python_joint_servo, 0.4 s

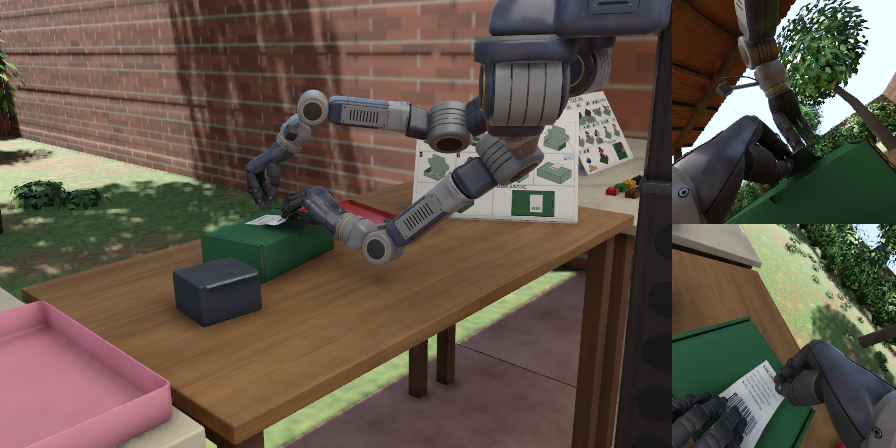R joints 10 67 -56 50 43 -62 12, 697 -61 900, 0 0 -100, 94 33 0, 0, tips 14 42 124, 22 52 126, 4 51 125, -12 51 122, -28 53 109. L joints -70 61 123 60 93 -59 -172, 617 -49 890, 94 -9 -34, -34 4 -94, 0, tips 15 -40 124, 20 -51 125, 4 -50 125, -13 -47 122, -27 -49 109. Torso joints 565. Base. Camera -116 1089 1255, 46 -84 -28, -88 -48 -3
right.servo_j([0.173, 1.164, -0.978, 0.869, 0.753, -1.075, 0.204])
right.gripper.move(0.000)
right.move_thumb(0.014, 0.042, 0.124)
right.move_index(0.022, 0.052, 0.126)
right.move_middle(0.004, 0.051, 0.125)
right.move_ring(-0.012, 0.051, 0.122)
right.move_little(-0.028, 0.053, 0.109)
left.servo_j([-1.220, 1.063, 2.147, 1.044, 1.630, -1.029, -3.006])
left.gripper.move(0.000)
left.move_thumb(0.015, -0.040, 0.124)
left.move_index(0.020, -0.051, 0.125)
left.move_middle(0.004, -0.050, 0.125)
left.move_ring(-0.013, -0.047, 0.122)
left.move_little(-0.027, -0.049, 0.109)
torso.move(0.565)
base.move(0.000, 0.000, 0.000)

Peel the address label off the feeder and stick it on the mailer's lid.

right.servo_j([0.162, 1.107, -0.994, 0.861, 0.688, -1.026, 0.272])
right.move_thumb(0.015, 0.046, 0.123)
right.move_index(0.021, 0.048, 0.125)
right.move_middle(0.004, 0.050, 0.124)
left.servo_j([-1.219, 1.063, 2.146, 1.042, 1.629, -1.029, -3.006])
left.move_thumb(0.016, -0.054, 0.119)
left.move_index(0.020, -0.041, 0.121)
left.move_middle(0.005, -0.045, 0.123)
left.move_little(-0.027, -0.048, 0.109)
